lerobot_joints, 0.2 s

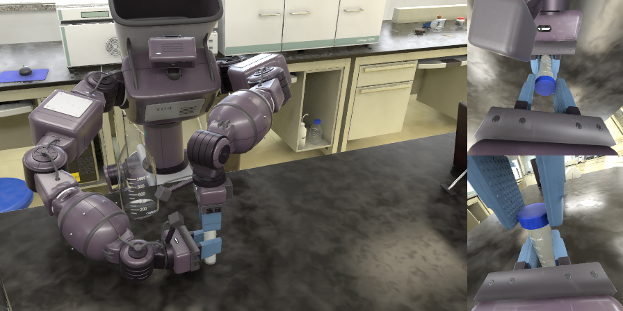R joints 113 56 -79 64 3 60 -106, 866 -59 56, -9 99 -5, 100 9 0, 25. L joints 147 28 -99 50 -68 84 134, 867 -66 121, 1 0 -100, -99 11 -1, 34. Torso joints 45. Camera 1565 -282 683, -82 32 -48, 35 94 2
{"right_j1.pos": 113.0, "right_j2.pos": 55.5, "right_j3.pos": -79.4, "right_j4.pos": 64.3, "right_j5.pos": 2.8, "right_j6.pos": 60.5, "right_j7.pos": -105.8, "right_grip.pos": 27, "left_j1.pos": 146.6, "left_j2.pos": 28.4, "left_j3.pos": -98.6, "left_j4.pos": 50.4, "left_j5.pos": -68.0, "left_j6.pos": 84.4, "left_j7.pos": 134.1, "left_grip.pos": 36, "t1.pos": 44.6}

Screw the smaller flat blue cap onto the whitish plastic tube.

{"right_j1.pos": 113.2, "right_j2.pos": 55.6, "right_j3.pos": -79.5, "right_j4.pos": 64.3, "right_j5.pos": 2.8, "right_j6.pos": 60.4, "right_j7.pos": -105.6, "right_grip.pos": 0, "left_j1.pos": 146.4, "left_j2.pos": 28.4, "left_j3.pos": -98.6, "left_j4.pos": 50.5, "left_j5.pos": -68.1, "left_j6.pos": 84.0, "left_j7.pos": 134.2, "left_grip.pos": 26, "t1.pos": 43.8}
